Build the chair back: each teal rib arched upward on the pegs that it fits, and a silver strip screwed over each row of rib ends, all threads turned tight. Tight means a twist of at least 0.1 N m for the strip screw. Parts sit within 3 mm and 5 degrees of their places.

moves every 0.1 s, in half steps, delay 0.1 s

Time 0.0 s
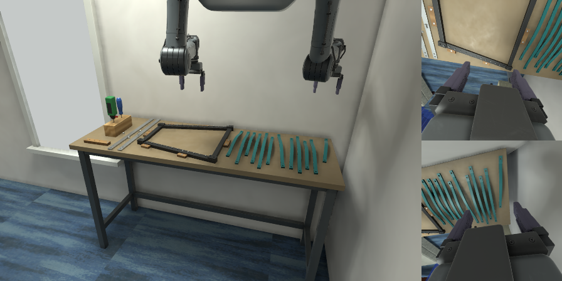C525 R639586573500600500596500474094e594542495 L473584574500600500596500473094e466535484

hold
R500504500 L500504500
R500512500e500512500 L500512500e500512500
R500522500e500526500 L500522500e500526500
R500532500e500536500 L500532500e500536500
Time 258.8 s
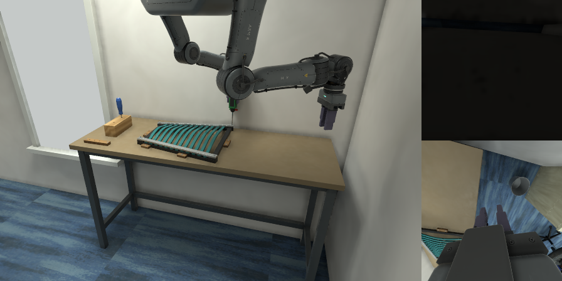C525 R602592474500600500513500401024e515544448 L529616629501600502592500460046e469538564

hold
hold
L496510507
hold
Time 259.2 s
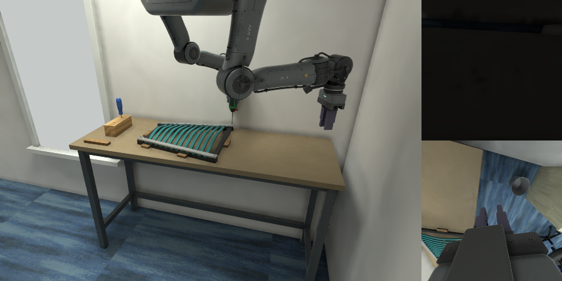C525 R602592474500600500513500401024e515544448 L529616629501600502592500460046e469538564

hold
hold
hold
hold
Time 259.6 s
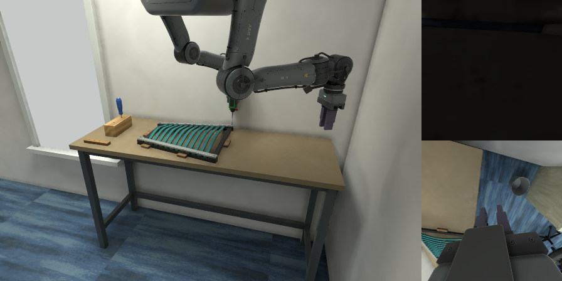C525 R602592474500600500513500401024e515544448 L529616629501600502592500460046e469538564

hold
hold
L496512507
hold
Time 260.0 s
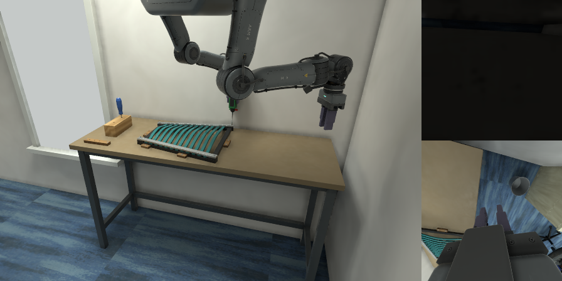C525 R602592474500600500513500401024e515544448 L529616629501600502592500460046e469538564

hold
hold
hold
hold
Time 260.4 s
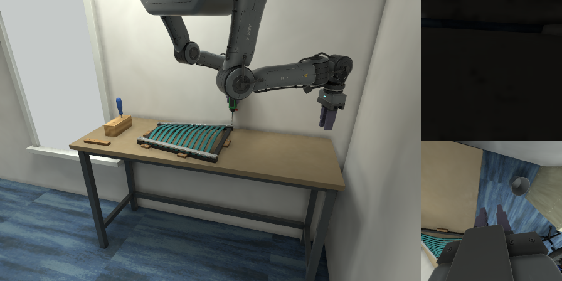C525 R602592474500600500513500401024e515544448 L529616629501600503592500460046e469538564

hold
hold
hold
hold
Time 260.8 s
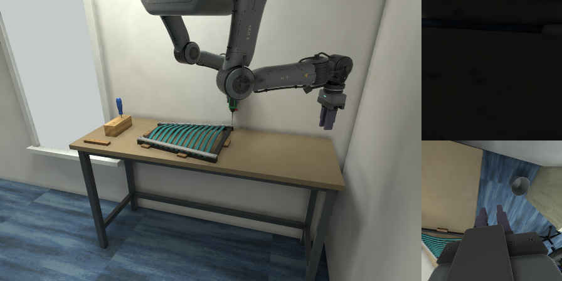C525 R602592474500600500513500401024e515544448 L529616629501600503592500460046e469538564

hold
hold
hold
hold
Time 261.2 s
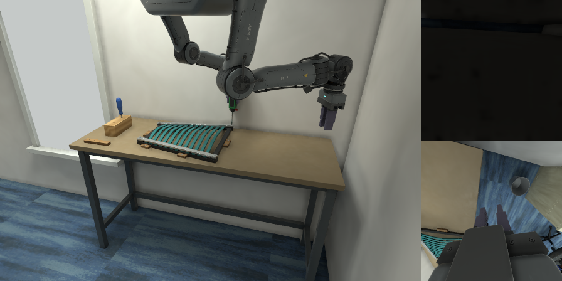C525 R602592474500600500513500401024e515544448 L529617629501600503592500460046e469538564

L496510507
hold
L496510507
hold
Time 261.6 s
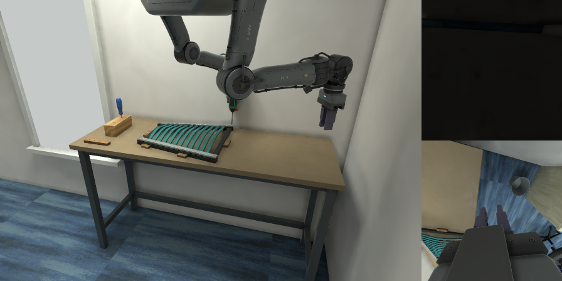C525 R602592474500600500513500401024e515544448 L529617629501600503592500460046e469538564

hold
hold
hold
hold
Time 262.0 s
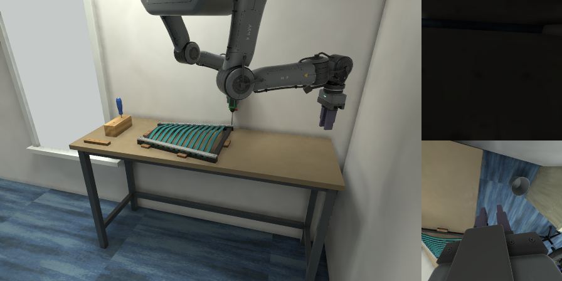C525 R602592474500600500513500401024e515544448 L529617629501600503592500460046e469538564

hold
hold
hold
hold
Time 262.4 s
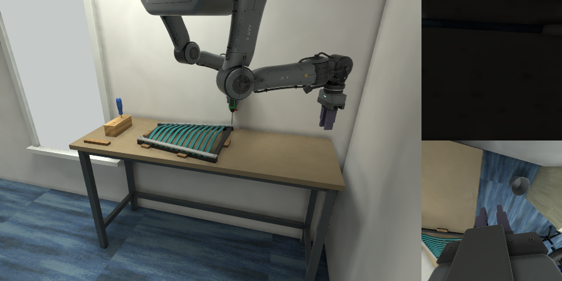C525 R602592474500600500513500401024e515544448 L529617629501600502592500460046e469538564

hold
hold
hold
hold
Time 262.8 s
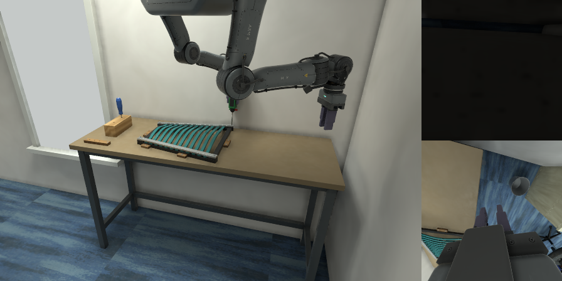C525 R602592474500600500513500401024e515544448 L529617629501600502592500460046e469538564

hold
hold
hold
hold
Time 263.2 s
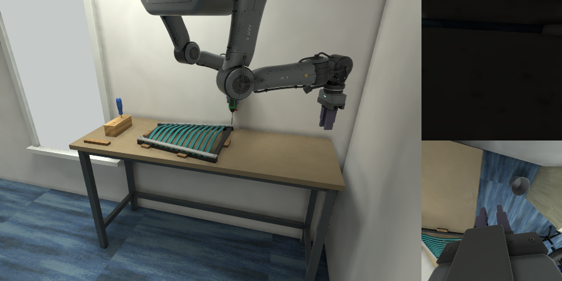C525 R602592474500600500513500401024e515544448 L529617629501600502592500460046e469538564

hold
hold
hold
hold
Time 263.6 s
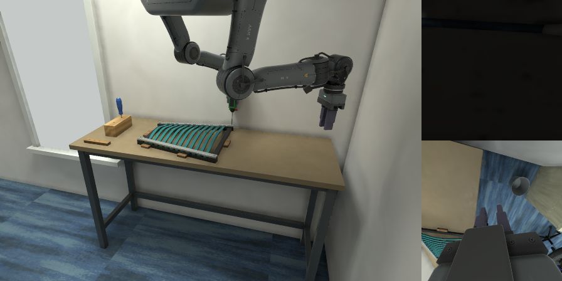C525 R602592474500600500513500401024e515544448 L529617629501600502592500460046e469538564

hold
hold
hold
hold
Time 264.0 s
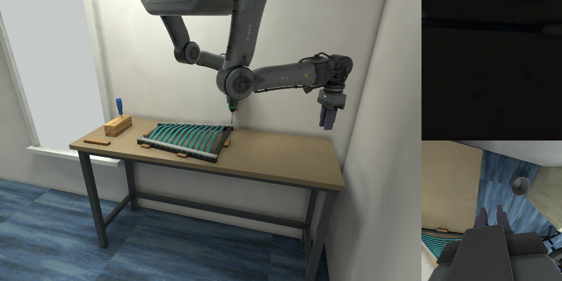C525 R602592474500600500513500401024e515544448 L529617629501600502592500460046e469538564

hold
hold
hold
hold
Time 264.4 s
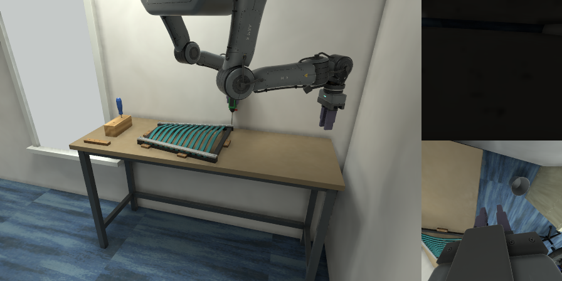C525 R602592474500600500513500401024e515544448 L529617629501600502592500460046e469538564

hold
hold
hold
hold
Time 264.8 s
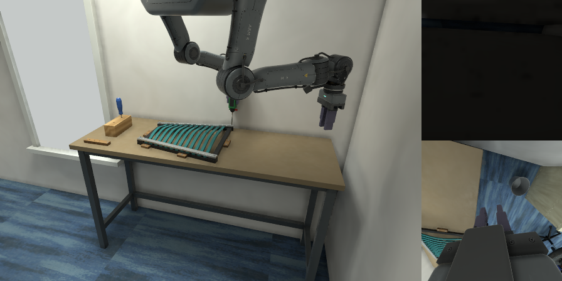C525 R602592474500600500513500401024e515544448 L529617629501600502592500460046e469538564

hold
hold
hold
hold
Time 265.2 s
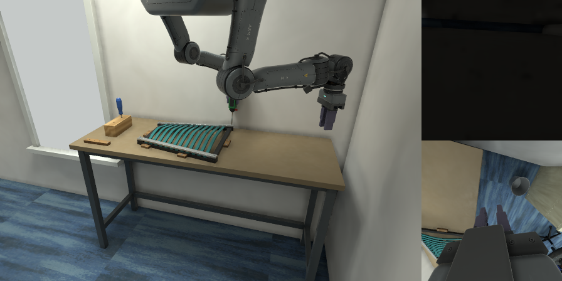C525 R602592474500600500513500401024e515544448 L529617629501600502592500460046e469538564

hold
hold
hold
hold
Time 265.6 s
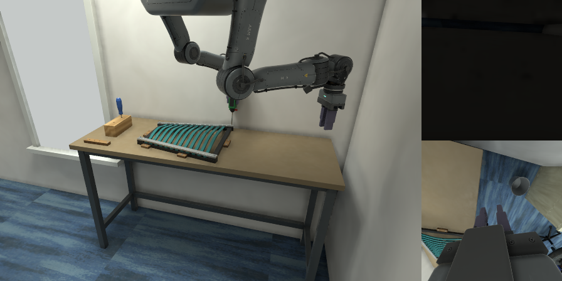C525 R602592474500600500513500401024e515544448 L529617629501600502592500460046e469538564

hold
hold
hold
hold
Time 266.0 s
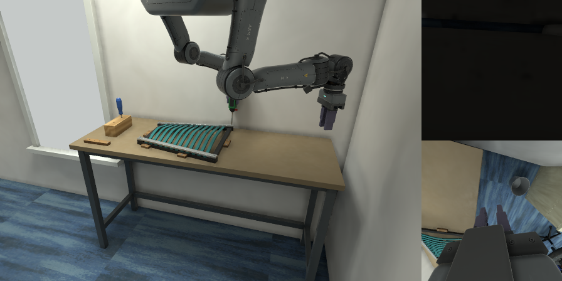C525 R602592474500600500513500401024e515544448 L529617629501600502592500460046e469538564

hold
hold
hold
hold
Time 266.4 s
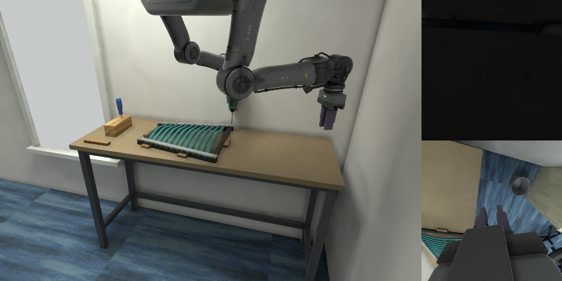C525 R602592474500600500513500401024e515544448 L529617629501600502592500460046e469538564

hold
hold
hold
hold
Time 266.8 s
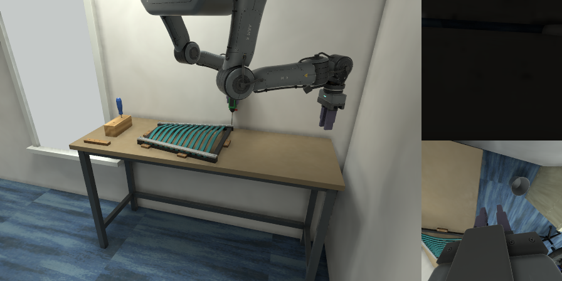C525 R602592474500600500513500401024e515544448 L529617629501600502592500460046e469538564

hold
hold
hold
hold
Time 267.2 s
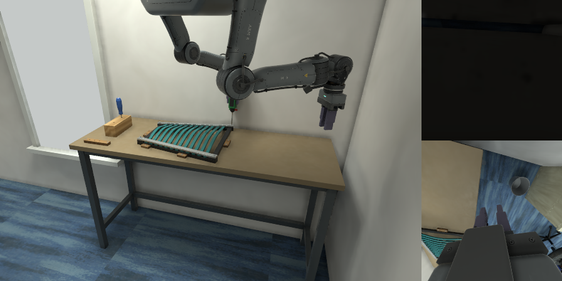C525 R602592474500600500513500401024e515544448 L529617629501600502592500461046e469538564

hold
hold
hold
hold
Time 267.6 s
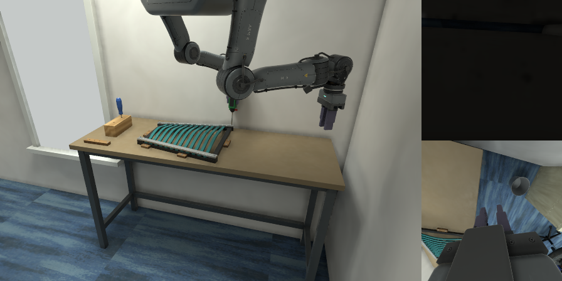C525 R602592474500600500513500401024e515544448 L529617629501600502592500460046e469538564

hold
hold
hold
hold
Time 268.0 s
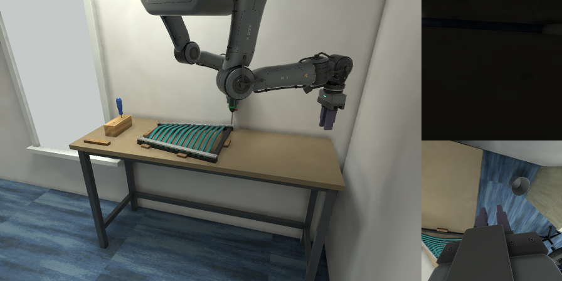C525 R602592474500600500513500401024e515544448 L529617629501600502592500460046e469538564

L500502506
L500496506
L501486504
L503476506
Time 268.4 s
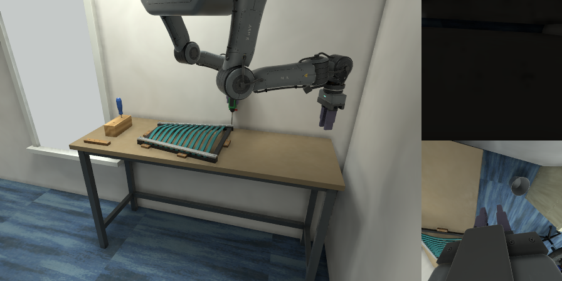C525 R602592474500600500513500401024e515544448 L529617629501600502592500460046e469538564

L503470508
L503468508
L503476508
L503482508
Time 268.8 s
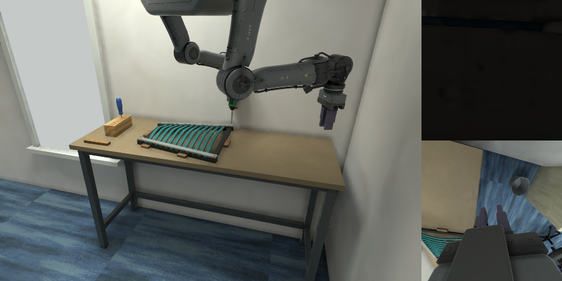C525 R602592474500600500513500401024e515544448 L529613628500600500592500460046e469538564

hold
hold
hold
L501490504504500499500
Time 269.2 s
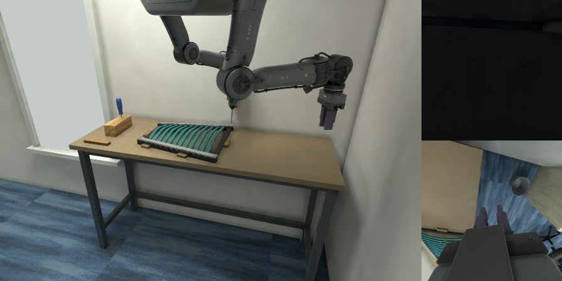C525 R602592474500600500513500401024e515544448 L529612628500600500592500460046e469538564

L499488501507500499500
L497492497508500497500
L497496497507502496500
hold
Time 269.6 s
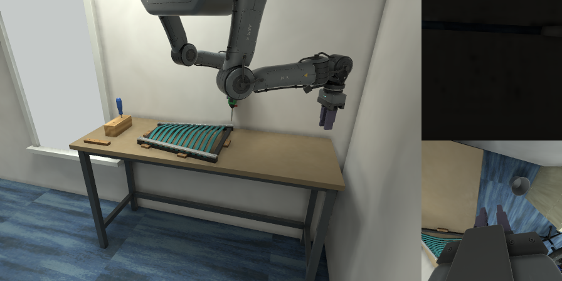C525 R602592474500600500513500401024e515544448 L528610628502600505592500460046e466539562

L499498501
hold
L500500500
hold
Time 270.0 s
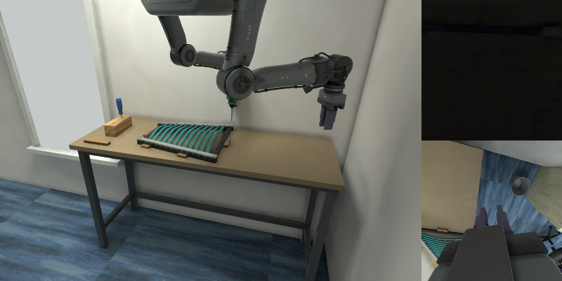C525 R602592474500600500513500401024e515544448 L528610628503600506591500459046e465540561

hold
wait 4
L500498503
hold
hold
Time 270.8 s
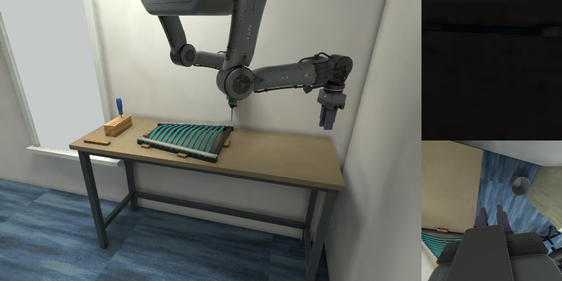C525 R602592474500600500513500401024e515544448 L528611629503600506591500459046e465540561

L500498500
L500500500503498500500
L499506501
L499512501503498500500
L500510500
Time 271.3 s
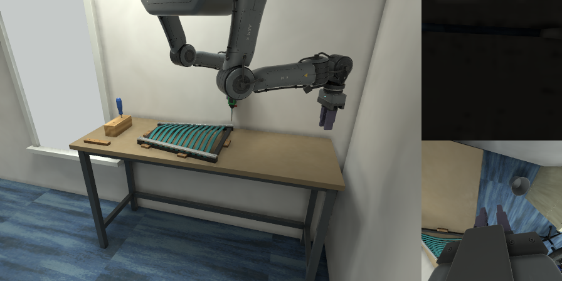C525 R602592474500600500513500401024e515544448 L528611629503600507592501460046e465540561

L500508500
hold
L501502501
L501506501
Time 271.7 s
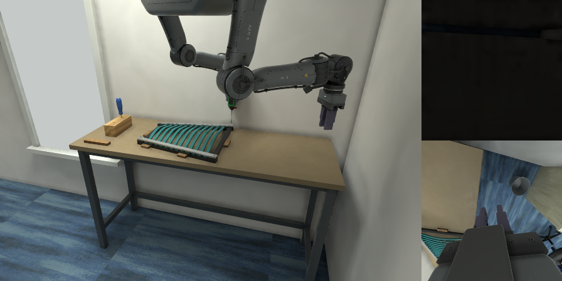C525 R602592474500600500513500401024e515544448 L528614629503600508592501461046e465540561

L500508500
L500508500
L500506500
hold
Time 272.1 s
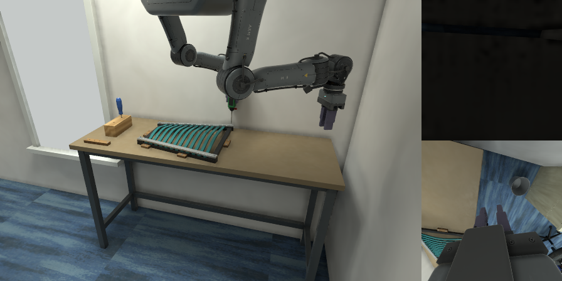C525 R602592474500600500513500401024e515544448 L528616629503600508592501461046e466540561

hold
L500500500
hold
L500500500
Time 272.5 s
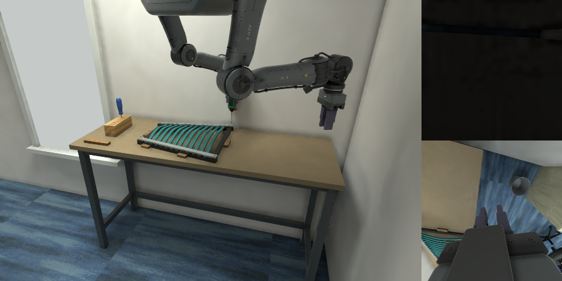C525 R602592474500600500513500401024e515544448 L528616629503600508592501461046e466540561

L500500500
L500502500
hold
L500502500
L500504500
hold
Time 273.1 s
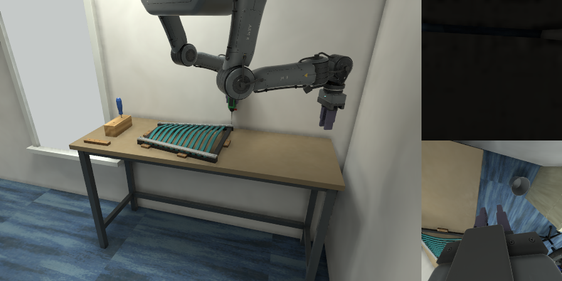C525 R602592474500600500513500401024e515544448 L528616629502600508592501461046e466539562

hold
L499506499
hold
hold
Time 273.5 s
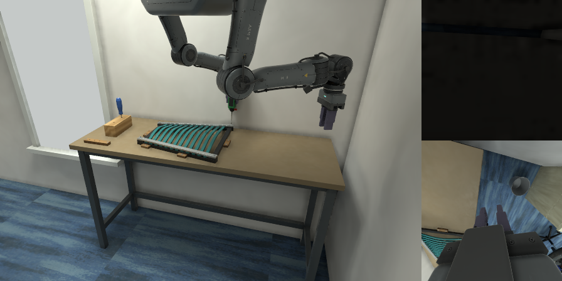C525 R602592474500600500513500401024e515544448 L528616629502600508592501461046e466539562

L500508500
hold
L499508499
hold
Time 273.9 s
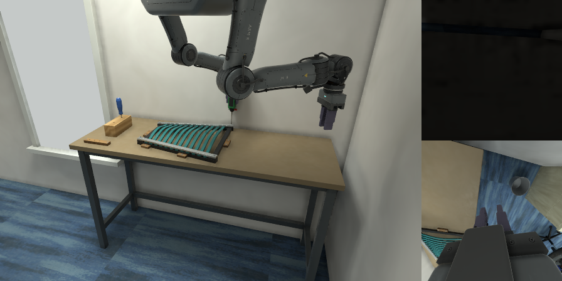C525 R602592474500600500513500401024e515544448 L528617629502600508592501461046e466539562

hold
hold
hold
hold
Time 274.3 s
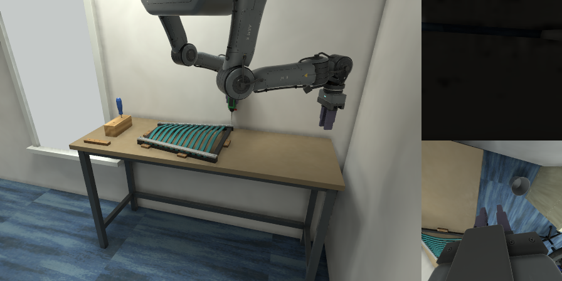C525 R602592474500600500513500401024e515544448 L528617629503600508592501461046e466539562

hold
hold
hold
hold
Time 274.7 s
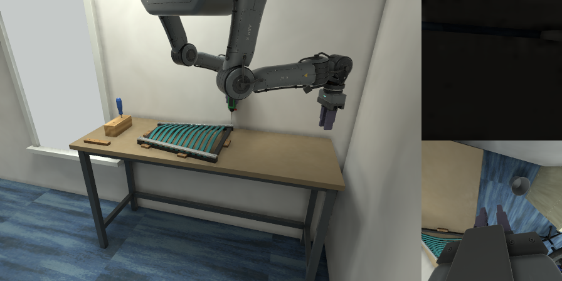C525 R602592474500600500513500401024e515544448 L528617629503600508593500462046e466539562

hold
hold
L500504497501504501500
L500500497500502500500
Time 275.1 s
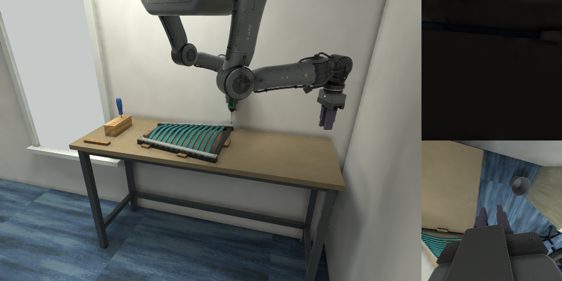C525 R602592474500600500513500401024e515544448 L528617629503600508593500463046e466539562

L500498497500498500500
L501496499500494500500
L500492500
L497484500
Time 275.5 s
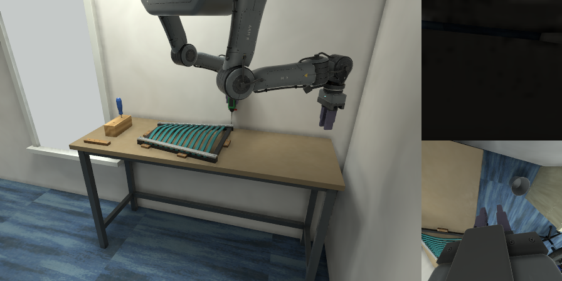C525 R602592474500600500513500401024e515544448 L528617629502600509594501465046e466540561

L486470497500504500500
L470460493500508500500
L443472486499516501500
L422490479499522501500
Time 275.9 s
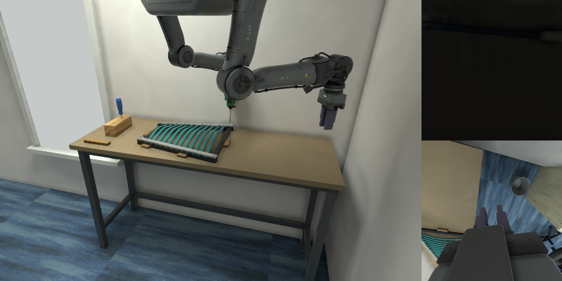C525 R602592474500600500513500401024e515544448 L525611628503600508593501463046e462541559

L411498473497526500500
L410500474497530500500
L411500476499530501500
L414500476499528501500
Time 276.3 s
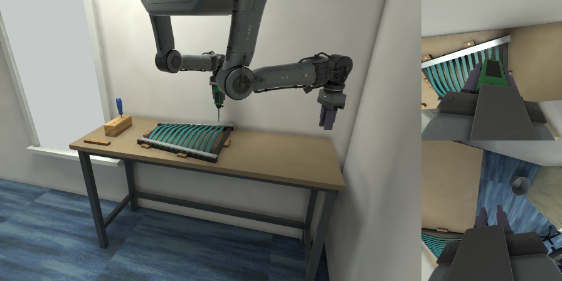C525 R602592474500600500513500401024e515544448 L506610623504600506583500445046e449545548

L425504479499522501500
L442508484499516501500
L469504491499510501500
hold
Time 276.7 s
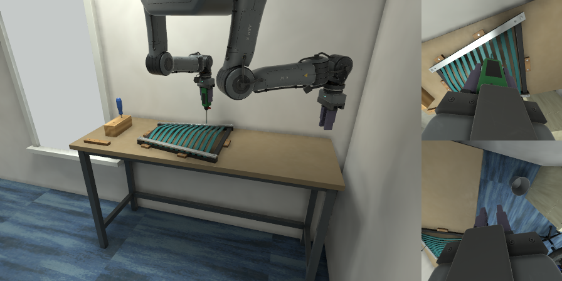C525 R602592474500600500513500401024e515544448 L489611618504600504572500431046e442546538

hold
hold
B500500501
B496501508
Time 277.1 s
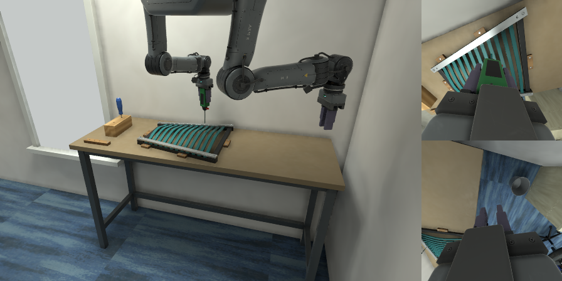C525 R602592474500600500513500401024e515544448 L488611618504600504571500430046e442546537

B490502521
B483503535
B477504548
B472505558
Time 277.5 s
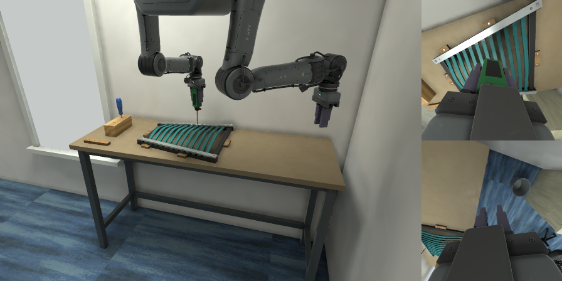C525 R598592481500600500521500402024e514544448 L473611615503600504577500436046e435546533

B469506565
B467506569
B467505570
B468505568
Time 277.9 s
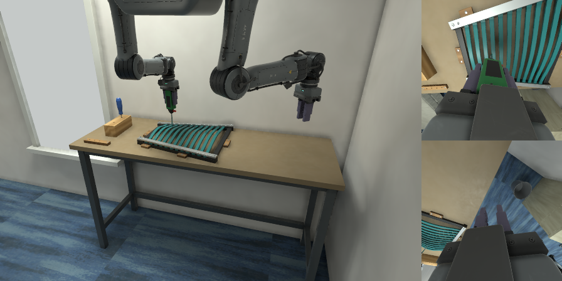C525 R586592497500600500540500409024e511544447 L436611602503600505588500453046e417546515

B470504563
B474504554
B480504543
B486503530
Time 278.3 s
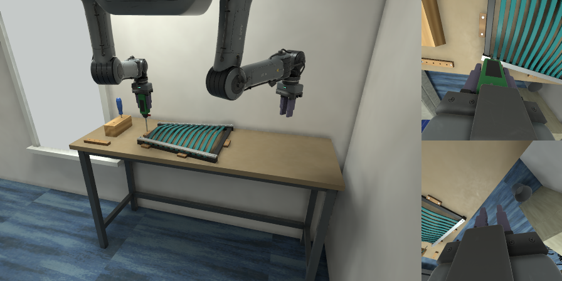C525 R573592508500600500556500417024e508544446 L406611584502600505595500470046e403546494

L500498503 B493501516
hold
hold
hold
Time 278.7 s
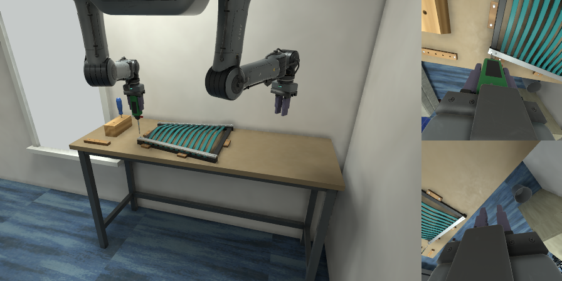C525 R570592511500600500560500420024e507544445 L400611580501600505596500474046e399546487

hold
L500498500
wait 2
L499512499
L499526499
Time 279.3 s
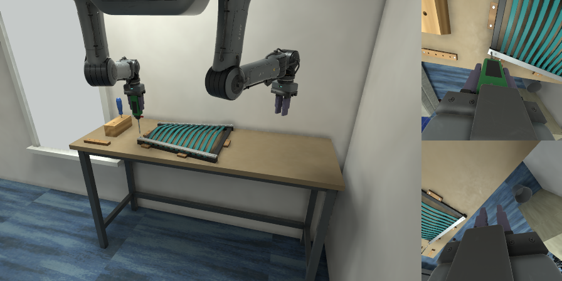C525 R570592511500600500560500420024e507544445 L400611580501600505596500474046e399546487

L499524499
L500514500
L500508500
hold
